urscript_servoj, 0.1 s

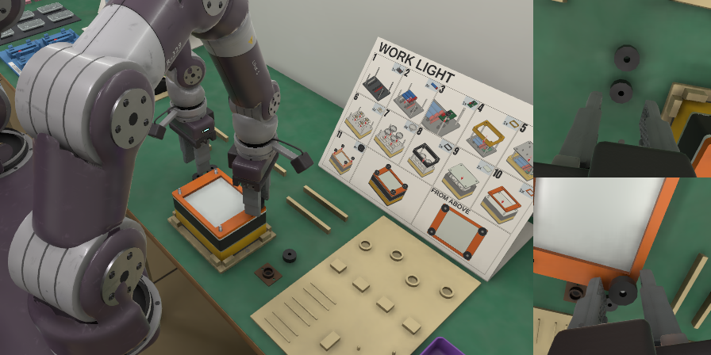R joints -22 23 34 97 0 25 -97, 402 -53 897, 1 1 -100, 88 48 1, 34. L joints -6 27 36 99 1 18 6, 407 153 857, 1 0 -100, 1 -100 0, 38. Torso joints 721. Base. Camera -6 -555 1543, 48 56 -67, 76 -65 0
servoj([-0.3779, 0.3986, 0.5889, 1.6965, 0.0080, 0.4451, -1.7013]) # right
rq_move(163) # right
servoj([-0.1024, 0.4709, 0.6204, 1.7365, 0.0122, 0.3065, 0.1055]) # left
rq_move(153) # left
set_torso([0.721])
set_base([0.000, 0.000, 0.0000])

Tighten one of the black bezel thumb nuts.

servoj([-0.3770, 0.3965, 0.5908, 1.6963, 0.0055, 0.4441, -2.2411]) # right
servoj([-0.1024, 0.4705, 0.6207, 1.7370, 0.0121, 0.3054, 0.1055]) # left
set_base([0.000, 0.000, -0.0001])
